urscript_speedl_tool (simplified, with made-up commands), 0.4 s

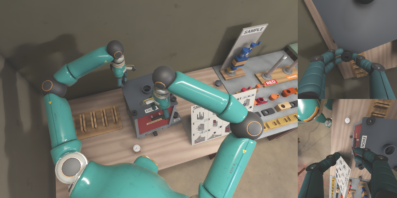R 49 666 333, 0 100 0, -47 0 88, 34, tips 0 -26 145, 12 25 147, -12 25 146. L -136 758 549, 0 100 0, -9 0 -100, 19, tips 0 18 145, 12 -18 146, -12 -18 146. Base. Camera 1109, 1 86 51, 100 -1 0

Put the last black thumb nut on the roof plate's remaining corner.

right: speedl(in_tool([0.000, 0.000, 0.000, 0.00, 0.00, 0.00]), a=5)
right: rq_move(186)
right: set_thumb([0.000, 0.000, 0.000])
right: set_index([0.000, 0.000, 0.000])
right: set_middle([0.000, 0.000, 0.000])
left: speedl(in_tool([-0.001, -0.001, -0.008, 0.00, 0.00, 1.45]), a=5)
left: rq_move(247)
left: set_thumb([0.000, 0.000, 0.000])
left: set_index([0.000, 0.000, 0.000])
left: set_middle([0.000, 0.000, 0.000])
set_base([0.000, 0.000, 0.000])
